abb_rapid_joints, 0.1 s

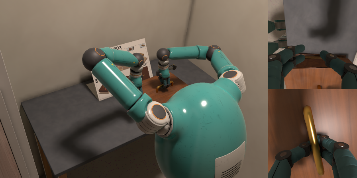R joints 80 53 -63 110 83 -102 -100, 422 -168 125, -2 -15 -99, -99 12 0, 0, tips 0 0 142, 12 3 145, -12 3 144. L joints 126 52 -107 118 -70 62 80, 379 79 182, 1 0 -100, 100 -1 1, 30, tips 0 24 146, 12 -23 147, -12 -23 147. Torso joints 471. Base. Camera -528 731 1145, 63 -45 -63, -55 -83 5
T_ROB_R: MoveAbsJ [80.3,53.1,-62.9,110.2,82.9,-101.8,-100.3], vmax, fine, tool0;
T_ROB_R: g_MoveTo 0.0;
T_ROB_R: Set_thumb [0.0,-0.5,141.9];
T_ROB_R: Set_index [11.5,3.3,144.7];
T_ROB_R: Set_middle [-11.5,2.8,144.4];
T_ROB_L: MoveAbsJ [126.1,52.0,-106.9,117.5,-69.9,62.3,79.9], vmax, fine, tool0;
T_ROB_L: g_MoveTo 29.8;
T_ROB_L: Set_thumb [0.0,24.0,145.6];
T_ROB_L: Set_index [11.5,-22.8,146.5];
T_ROB_L: Set_middle [-11.5,-22.9,146.7];
Set_torso [471.5];
Set_base [0.0,0.0,0.0];

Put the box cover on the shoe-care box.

T_ROB_R: MoveAbsJ [80.1,52.9,-63.1,110.2,82.4,-101.6,-99.8], vmax, fine, tool0;
T_ROB_R: Set_thumb [0.0,13.0,133.6];
T_ROB_R: Set_index [11.5,-8.8,138.2];
T_ROB_R: Set_middle [-11.5,-9.9,137.7];
T_ROB_L: Set_thumb [0.0,24.2,145.6];
T_ROB_L: Set_index [11.5,-22.9,146.5];
T_ROB_L: Set_middle [-11.5,-22.6,146.6];
Set_base [0.0,0.1,0.0];
